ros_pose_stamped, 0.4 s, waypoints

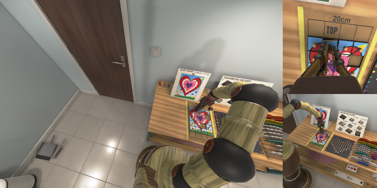R 626 -166 40, 0 0 -100, 29 -96 0, 8. Base. Camera 45 215 905, 52 21 -83, 36 -93 0
pose: {position: {x: 0.6261, y: -0.1663, z: 0.0400}, orientation: {x: -0.989, y: -0.145, z: 0.002, w: 0.001}}
gripper: {position: 0.0084}
base: {forward: 0.0000, left: 0.0000, turn_left: 0.000}

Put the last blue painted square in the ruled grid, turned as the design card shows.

pose: {position: {x: 0.6274, y: -0.1675, z: 0.0391}, orientation: {x: -0.989, y: -0.145, z: 0.002, w: 0.001}}
gripper: {position: 0.0000}
